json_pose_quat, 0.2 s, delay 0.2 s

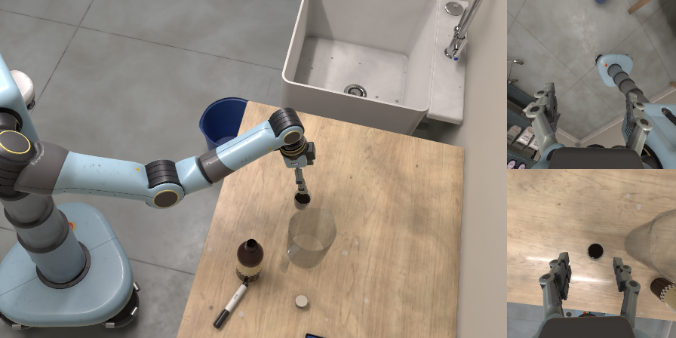R 655 -459 1017, 25 -17 -95, -59 -80 -1, 71. L 268 331 1287, 0 0 -100, 0 -100 0, 104. Camera 80 -999 2307, 31 41 -85, 85 -53 5
{"right": {"position": [0.655, -0.459, 1.017], "rotation": [0.044, 0.938, -0.310, 0.147], "gripper": 0.071}, "left": {"position": [0.268, 0.331, 1.287], "rotation": [0.000, 1.000, 0.000, 0.000], "gripper": 0.104}}

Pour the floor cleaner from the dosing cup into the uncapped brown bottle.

{"right": {"position": [0.659, -0.462, 0.980], "rotation": [0.044, 0.930, -0.343, 0.125]}}
